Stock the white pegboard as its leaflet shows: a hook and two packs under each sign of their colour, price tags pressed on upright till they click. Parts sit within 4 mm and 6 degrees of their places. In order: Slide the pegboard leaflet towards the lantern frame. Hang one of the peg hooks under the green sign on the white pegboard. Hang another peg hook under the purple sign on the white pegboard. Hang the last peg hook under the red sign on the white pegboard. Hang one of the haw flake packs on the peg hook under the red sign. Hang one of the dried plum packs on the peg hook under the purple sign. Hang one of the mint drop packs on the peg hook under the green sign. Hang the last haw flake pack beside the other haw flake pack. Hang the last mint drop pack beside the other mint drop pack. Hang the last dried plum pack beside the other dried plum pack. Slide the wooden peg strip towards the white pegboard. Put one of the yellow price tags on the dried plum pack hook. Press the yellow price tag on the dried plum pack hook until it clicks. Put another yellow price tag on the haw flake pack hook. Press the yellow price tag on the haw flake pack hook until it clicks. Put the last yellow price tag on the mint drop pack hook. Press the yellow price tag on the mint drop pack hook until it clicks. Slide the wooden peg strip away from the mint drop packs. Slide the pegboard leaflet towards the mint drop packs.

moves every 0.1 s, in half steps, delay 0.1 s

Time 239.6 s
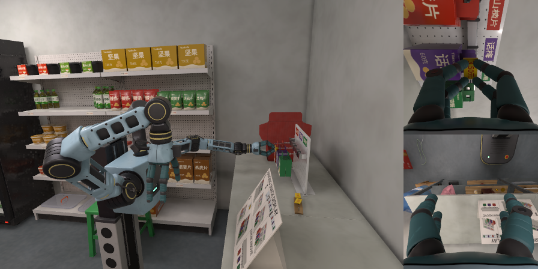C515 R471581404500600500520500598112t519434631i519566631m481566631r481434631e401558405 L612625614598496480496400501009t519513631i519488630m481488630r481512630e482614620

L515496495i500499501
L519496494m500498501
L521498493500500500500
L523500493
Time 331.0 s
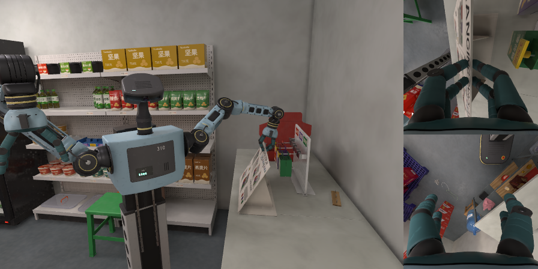C515 R393553390500600500586500551112t519434631i519566631m481566631r481434631e347529442 L590615581475597505595526482001t519506631i519489631m481489630r481506631e529551567

Lt500517500i500484500m500484500r500518499
Lt500513501i500490501m500490501r500514500
Lt500506500i500496500m500496500
hold
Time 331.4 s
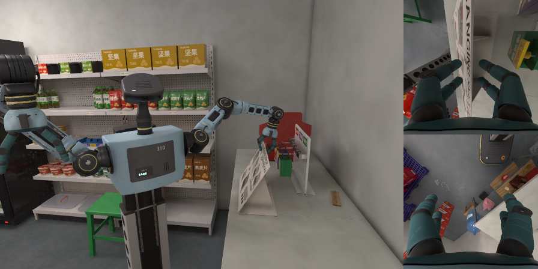C515 R393553390500600500586500551112t519434631i519566631m481566631r481434631e347529442 L590615581475597505595525482029t519522631i519477631m481477631r481521631e529551567

L498498499i500501500m500501500r500501500
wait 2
L505474498
L512446499
L511410505501500498500
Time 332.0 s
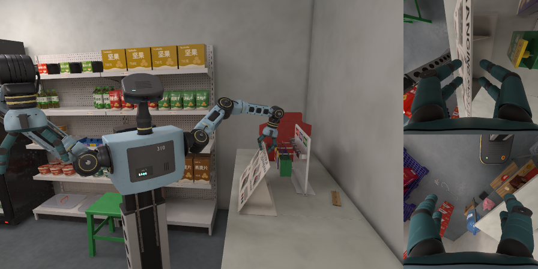C515 R393553390500600500586500551112t519434631i519566631m481566631r481434631e347529442 L590614581475597505595525482030t519523631i519477631m481477631r481523631e529551567

L505392518503500495500
L486394553506502487500
L468408591508502479500
L453430624509502476500
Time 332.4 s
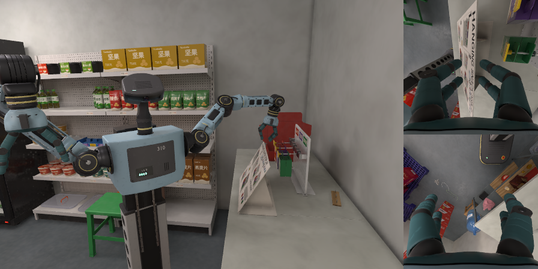C515 R393553390500600500586500551112t519434631i519566631m481566631r481434631e347529442 L591596586479598507596522482030t519523631i519477631m481477631r481523631e529547564

L448448639511502476500
L448464637510502478500
L455476627511502481500
L462484608510500483500
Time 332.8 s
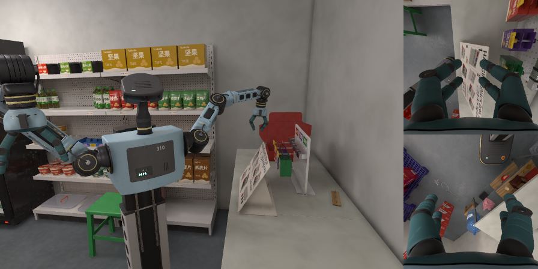C515 R393553390500600500586500551112t519434631i519566631m481566631r481434631e347529442 L584588608493599512598509481030t519523631i519477631m481477631r481523631e520545569

L471492590510500485500
L477496567508500488500
L484498548506502492500
L490498526504502495500
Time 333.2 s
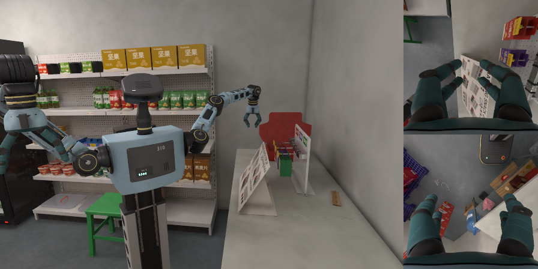C515 R393553390500600500586500551112t519434631i519566631m481566631r481434631e347529442 L579587623502599516598501481030t519523631i519477631m481477631r481523631e517547572

hold
hold
hold
hold
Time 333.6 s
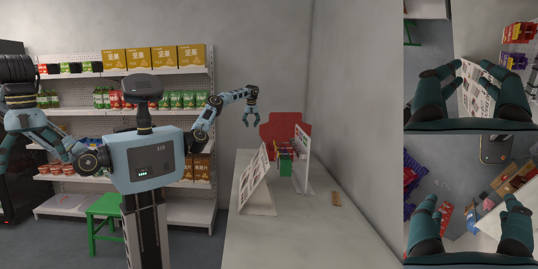C515 R393553390500600500586500551112t519434631i519566631m481566631r481434631e347529442 L579586626503599517598500481030t519523631i519477631m481477631r481523631e516548573

hold
hold
hold
hold
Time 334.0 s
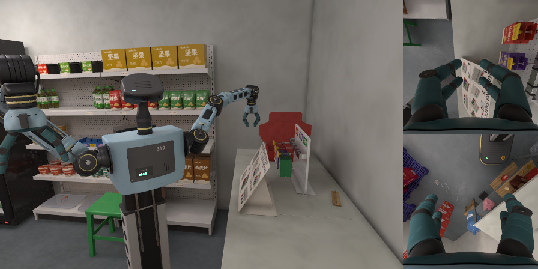C515 R393553390500600500586500551112t519434631i519566631m481566631r481434631e347529442 L579586626503598517598500481030t519523631i519477631m481477631r481523631e516548573

hold
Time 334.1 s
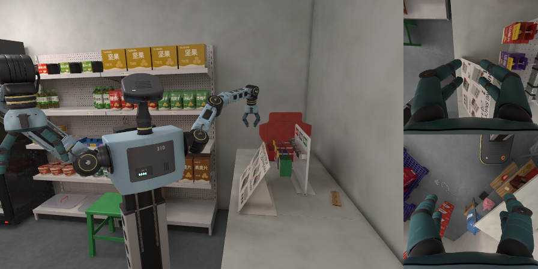C515 R393553390500600500586500551112t519434631i519566631m481566631r481434631e347529442 L579586626503598517598500481030t519523631i519477631m481477631r481523631e516548573

L499500497
hold
hold
hold
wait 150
done
